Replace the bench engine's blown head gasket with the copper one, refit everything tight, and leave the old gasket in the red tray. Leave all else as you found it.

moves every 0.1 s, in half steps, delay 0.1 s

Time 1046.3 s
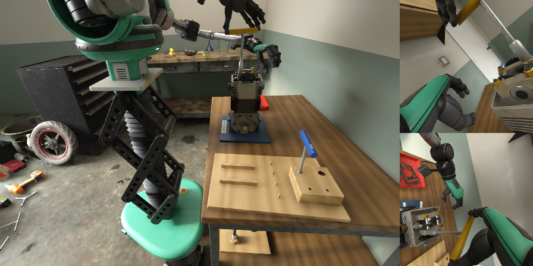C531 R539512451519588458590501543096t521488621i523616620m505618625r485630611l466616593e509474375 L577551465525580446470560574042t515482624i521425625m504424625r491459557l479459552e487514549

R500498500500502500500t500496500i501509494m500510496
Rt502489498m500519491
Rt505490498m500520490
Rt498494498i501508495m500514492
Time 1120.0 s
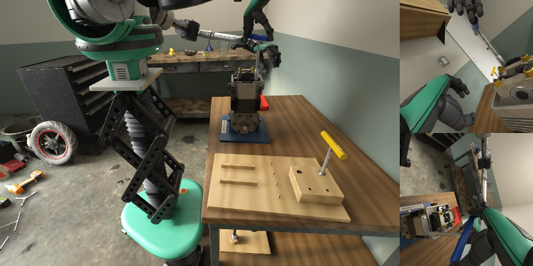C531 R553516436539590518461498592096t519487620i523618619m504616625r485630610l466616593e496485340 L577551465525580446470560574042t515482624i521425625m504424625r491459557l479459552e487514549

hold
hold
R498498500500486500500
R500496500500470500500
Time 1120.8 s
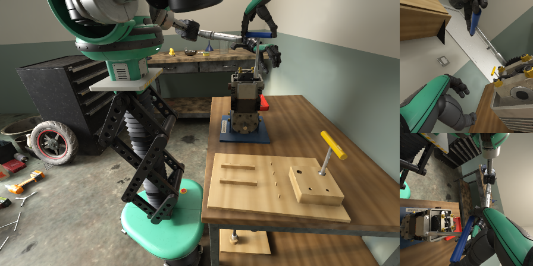C531 R553515436533590528436499577096t519487620i523618619m504616625r485630610l466616593e499486345 L577551465525580446470560574042t515482624i521425625m504424625r491459557l479459552e487514549

R500496500500480500500
hold
hold
hold
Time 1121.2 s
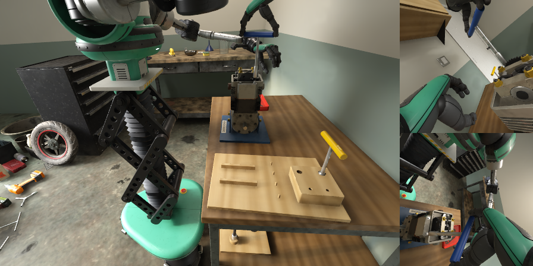C531 R553515436529590532427499569096t519487620i523618619m504616625r485630610l466616593e502487349 L577551465525580446470560574042t515482624i521425625m504424625r491459557l479459552e487514549

R500504498500498500500
R504508496
R504514496500498502500
R500514498
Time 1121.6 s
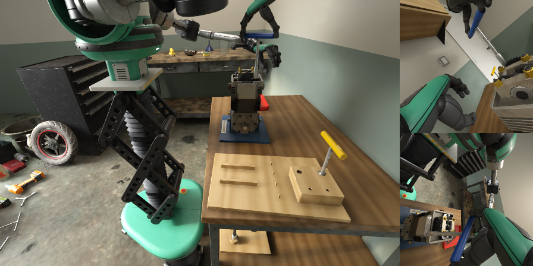C531 R553516436529590532427499568096t519487620i523618619m504616625r485630610l466616593e502487349 L577551465525580446470560574042t515482624i521425625m504424625r491459557l479459552e487514549

R498512500
hold
hold
hold
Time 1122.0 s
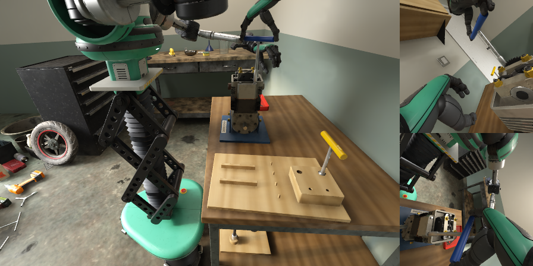C531 R553518436528590532426499568096t519487620i523618619m504616625r485630610l466616593e502489349 L577551465525580446470560574042t515482624i521425625m504424625r491459557l479459552e487514549

R500500500
R502500502500502500500
hold
R500502500
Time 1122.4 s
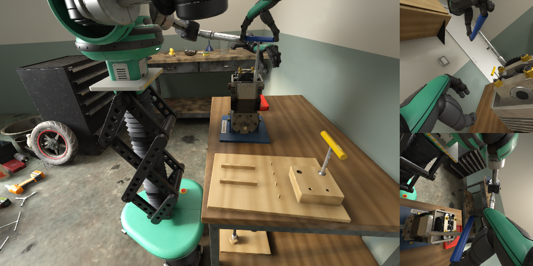C531 R553518436528590532427498568096t519487620i523618619m504616625r485630610l466616593e502489349 L577551465525580446470560574042t515482624i521425625m504424625r491459557l479459552e487514549

R500504500
hold
R500504500
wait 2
R500498500
R498494500
hold
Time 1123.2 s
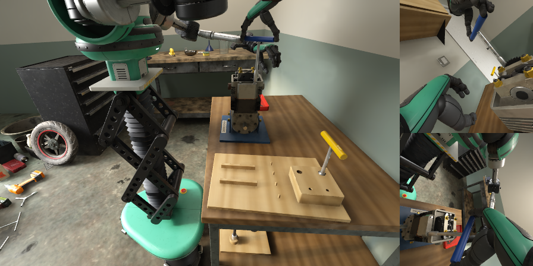C531 R553518436528590532427499568096t518487620i523618619m504616625r485630610l466616593e502489349 L577551465525580446470560574042t515482624i521425625m504424625r491459557l479459552e487514549

hold
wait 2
R500500500
R500504500
hold
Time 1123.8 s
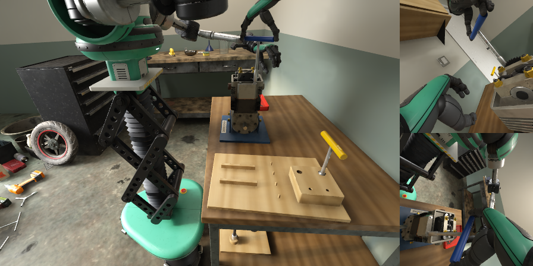C531 R553518436528590532427499568096t519487620i523618619m504616625r485630610l466616593e502489349 L577551465525580446470560574042t515482624i521425625m504424625r491459557l479459552e487514549

R498504500e500492498
Re500492498
R500504500
R500504500498500502500
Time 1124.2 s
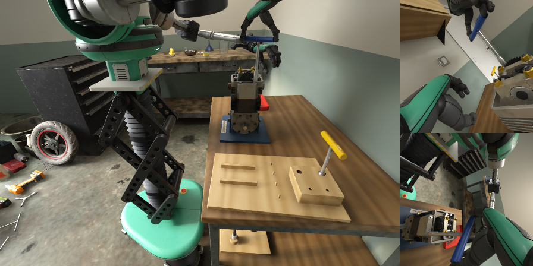C531 R553519436529590532427499568096t518487620i523618619m504616625r485630610l466616593e502488349 L577551465525580446470560574042t515482624i521425625m504424625r491459557l479459552e487514549

hold
hold
R500498498500500500500
R500494498
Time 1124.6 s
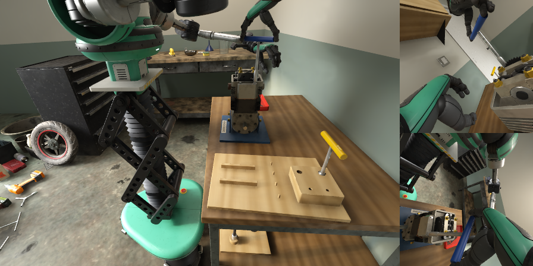C531 R553519436528591532427499568096t518487620i523618619m504616625r485630610l466616593e502488349 L577551465525580446470560574042t515482624i521425625m504424625r491459557l479459552e487514549

R500494500
hold
hold
R498500500
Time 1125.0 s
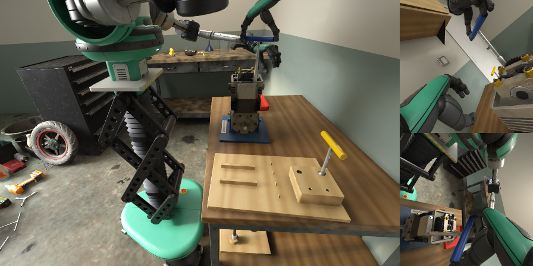C531 R553518436528591532427499568096t519487620i523618619m504616625r485630610l466616593e502488349 L577551465525580446470560574042t515482624i521425625m504424625r491459557l479459552e487514549

R498502500
R500504498
R500504498
hold
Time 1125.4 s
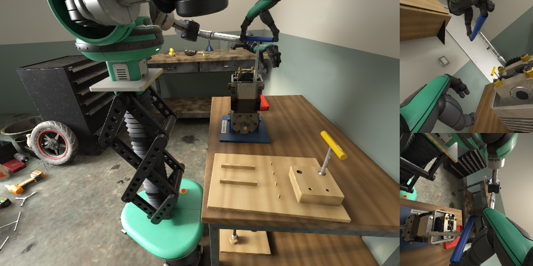C531 R553518436528591532427499568096t519487620i523618619m504616625r485630610l466616593e502488349 L577551465525580446470560574042t515482624i521425625m504424625r491459557l479459552e487514549

R500504500
hold
R500504500
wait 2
R500504500500510500500
R500504500500520500500
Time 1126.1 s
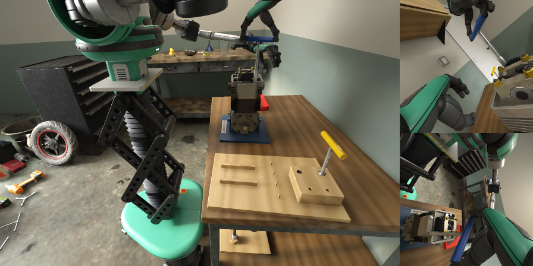C531 R553519436528591532427499569096t518487620i523618619m504616625r485630610l466616593e502488349 L577551465525580446470560574042t515482624i521425625m504424625r491459557l479459552e487514549

R500504500500526500500
R498504498500528500500
R500504498500526500500
R500504500500522500500
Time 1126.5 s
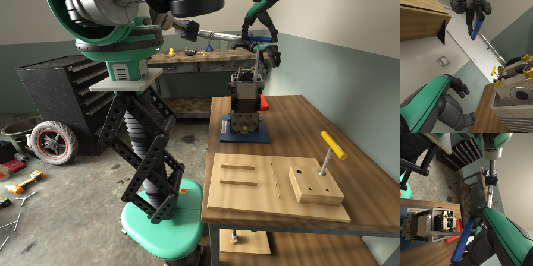C531 R553519436533590527439498579096t518487620i523618619m504616625r485630610l466616593e500488345 L577551465525580446470560574042t515482624i521425625m504424625r491459557l479459552e487514549

R500504500
R500504500500506500500
hold
hold
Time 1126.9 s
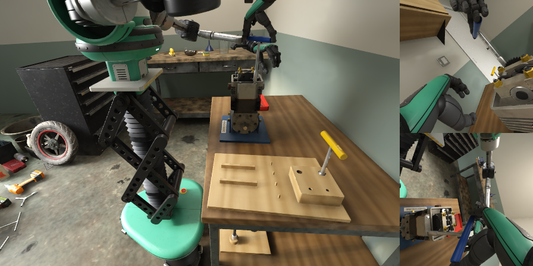C531 R553519436535590524447498585096t518487620i523618619m504616625r485630610l466616593e498488343 L577551465525580446470560574042t515482624i521425625m504424625r491459557l479459552e487514549

R500492498498500500500
R500480498
R500480500
hold
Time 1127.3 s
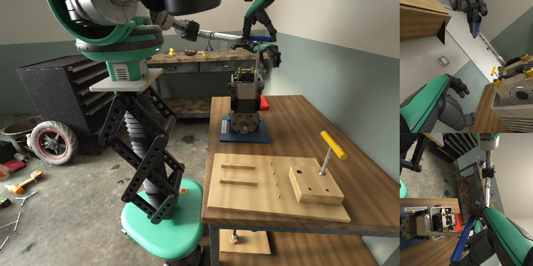C531 R553517436535591524447498585096t519487620i523618619m504616625r485630610l466616593e498487343 L577551465525580446470560574042t515482624i521425625m504424625r491459557l479459552e487514549

hold
hold
R498496500500510500500
R496492500500518498500e489486485
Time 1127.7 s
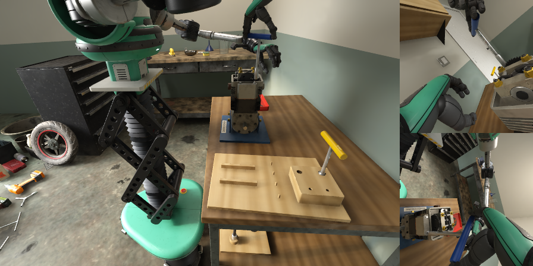C531 R553516436535591524447499585096t519487620i523618619m504616625r485630610l466616593e498486343 L577551465525580446470560574042t515482624i521425625m504424625r491459557l479459552e487514549

R494492500500522498500e487478483
R494492500500520496500e487484483
R496494500500514498500
hold
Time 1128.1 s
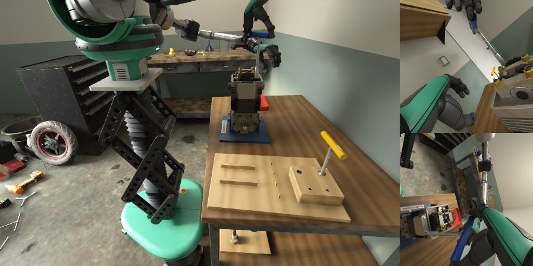C531 R553515436540590518460500592096t519487620i523618619m504616625r485630610l466616593e496483340 L577551465525580446470560574042t515482624i521425625m504424625r491459557l479459552e487514549

hold
hold
hold
R498498502502498502500
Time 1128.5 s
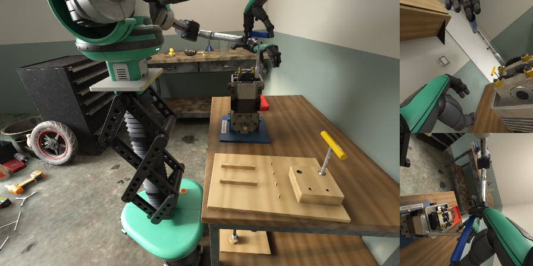C531 R553515436540590517461500592096t519487620i523618619m504616625r485630610l466616593e496483340 L577551465525580446470560574042t515482624i521425625m504424625r491459557l479459552e487514549

R500500502502498504500
R500508502
R500516500500500502500
R498516500
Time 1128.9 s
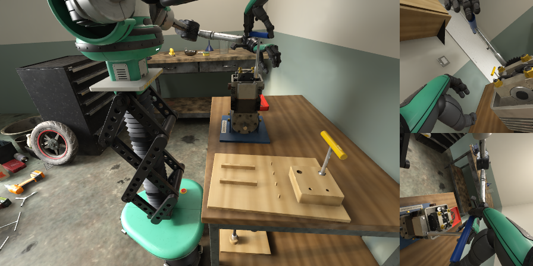C531 R553515436538590518461498592096t519487620i523618619m504616625r485630610l466616593e496484341 L577551465525580446470560574042t515482624i521425625m504424625r491459557l479459552e487514549

R500508500
R498502500
R498502500
hold
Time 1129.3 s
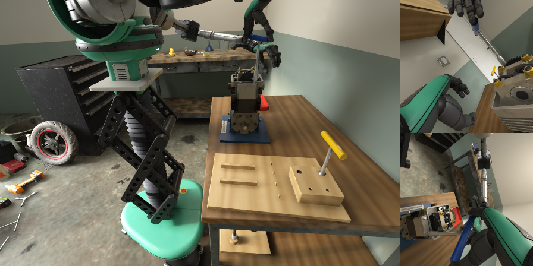C531 R553518436538591518461498592096t519487620i523618619m504616625r485630610l466616593e496485340 L577551465525580446470560574042t515482624i521425625m504424625r491459557l479459552e487514549

hold
hold
R500498500
R500498500498502500500
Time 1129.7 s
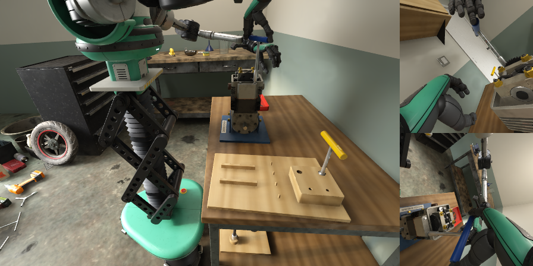C531 R553518436538591518461498592096t519487620i523618619m504616625r485630610l466616593e496485340 L577551465525580446470560574042t515482624i521425625m504424625r491459557l479459552e487514549

hold
R500500500
R500504500
R500504500
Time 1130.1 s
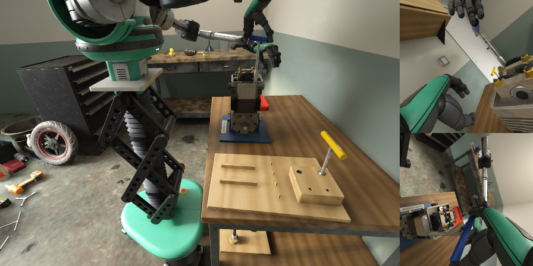C531 R553518436538591517461499592096t519487620i523618619m504616625r485630610l466616593e497485341 L577551465525580446470560574042t515482624i521425625m504424625r491459557l479459552e487514549

R498504500
hold
hold
hold
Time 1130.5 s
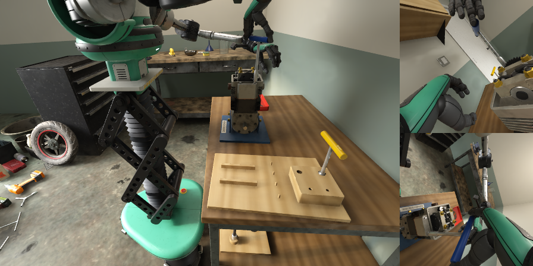C531 R553519436538591517461499592096t518487620i523618619m504616625r485630610l466616593e497485341 L577551465525580446470560574042t515482624i521425625m504424625r491459557l479459552e487514549

R500498500
R500494500
R500492500
hold
hold
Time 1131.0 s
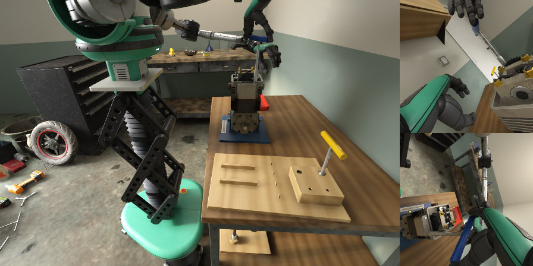C531 R553518436538591517461499592096t519487620i523618619m504616625r485630610l466616593e497485341 L577551465525580446470560574042t515482624i521425625m504424625r491459557l479459552e487514549

R498500500
R500502500
R500504500
R500504500
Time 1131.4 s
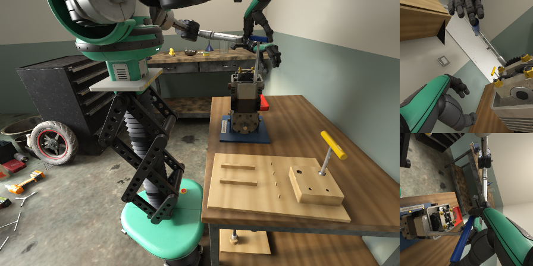C531 R553518436538591517461499592096t519487620i523618619m504616625r485630610l466616593e497485341 L577551465525580446470560574042t515482624i521425625m504424625r491459557l479459552e487514549

R498504500
hold
hold
hold
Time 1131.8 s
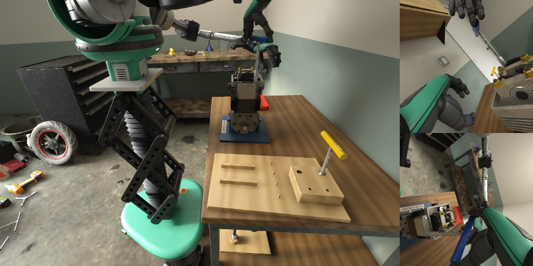C531 R553519436538591517461499592096t518487620i523618619m504616625r485630610l466616593e497485341 L577551465525580446470560574042t515482624i521425625m504424625r491459557l479459552e487514549

R500498500
R500494500
R500492500
hold
hold
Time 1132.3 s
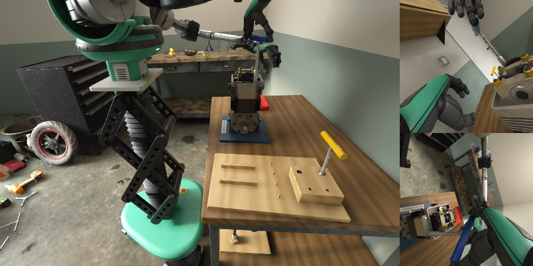C531 R553518436538591517461499592096t519487620i523618619m504616625r485630610l466616593e497485341 L577551465525580446470560574042t515482624i521425625m504424625r491459557l479459552e487514549

R498500500
R498502500
R498504500
R500504500
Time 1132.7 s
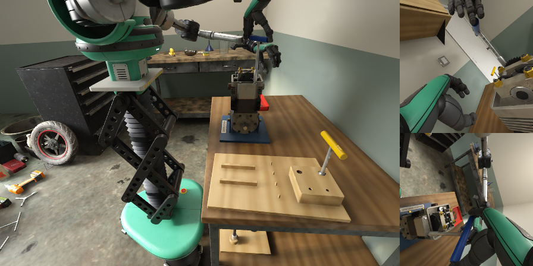C531 R553518436538591517461499592096t519487620i523618619m504616625r485630610l466616593e497485341 L577551465525580446470560574042t515482624i521425625m504424625r491459557l479459552e487514549

R500504500
hold
hold
R500504500500510500500
R500504500500520500500e493486492
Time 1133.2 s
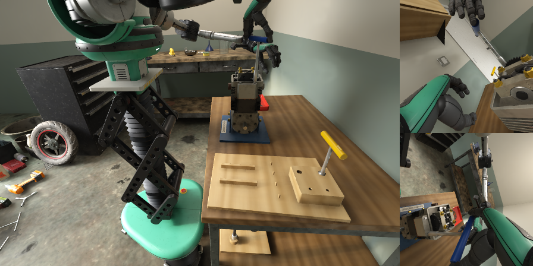C531 R553519436538591517462499592096t518487620i523618619m504616625r485630610l466616593e496485340 L577551465525580446470560574042t515482624i521425625m504424625r491459557l479459552e487514549

R500502500500528500500
R500502500500528500500
R500504500500526500500
R500502500500522500500
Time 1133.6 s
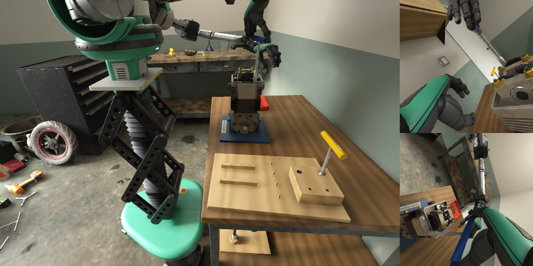C531 R553519436541591510479499598096t518487620i523618619m504616625r485630610l466616593e495482339 L577551465525580446470560574042t515482624i521425625m504424625r491459557l479459552e487514549

R500502500500514500500
hold
hold
R500490500
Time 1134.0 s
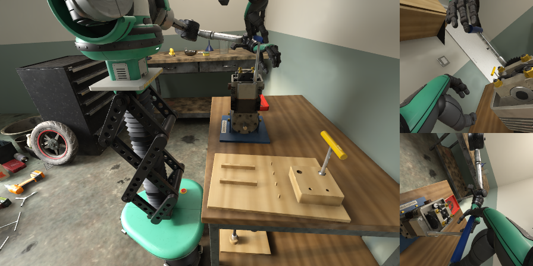C531 R553519436541591507487498599096t518487620i523618619m504616625r485630610l466616593e494481338 L577551465525580446470560574042t515482624i521425625m504424625r491459557l479459552e487514549

R500480500
R500480500
R500488500
hold
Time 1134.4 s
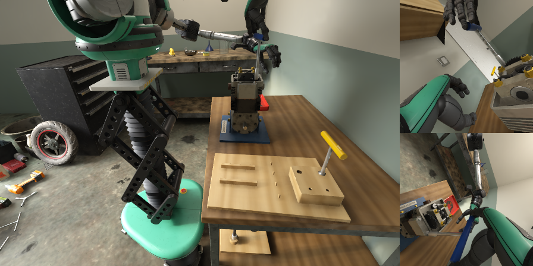C531 R553516436541591507487499599096t519487620i523618619m504616625r485630610l466616593e494480338 L577551465525580446470560574042t515482624i521425625m504424625r491459557l479459552e487514549

hold
hold
R498498498500482500500
R498498498500464500500e506516506
